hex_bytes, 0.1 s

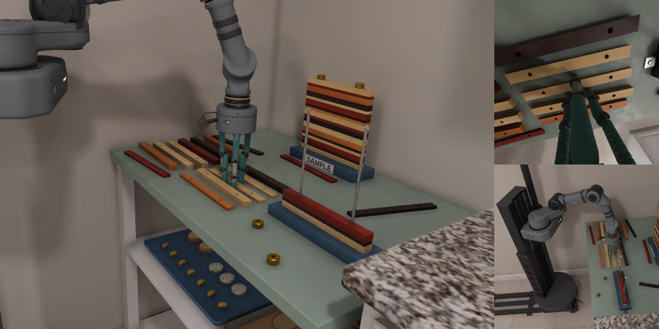R -13 427 1059, 0 100 0, 90 0 -43, 32. Base. Camera 442, 2 34 94, 100 -5 0

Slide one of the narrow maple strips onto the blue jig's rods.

8008007B4800800800CF0800800800
